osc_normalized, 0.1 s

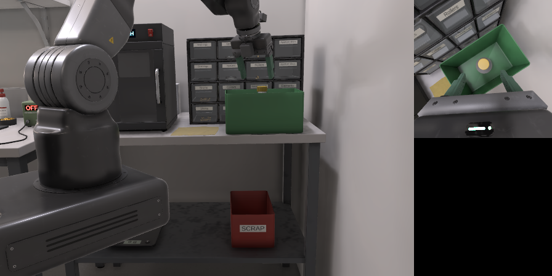R 675 98 918, 40 12 -91, 29 -96 0, 80. Camera -197 -640 964, 65 73 -21, 74 -67 -3

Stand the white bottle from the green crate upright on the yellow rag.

[0.036, 0.008, -0.099, -0.006, -0.003, -0.041, -0.43]
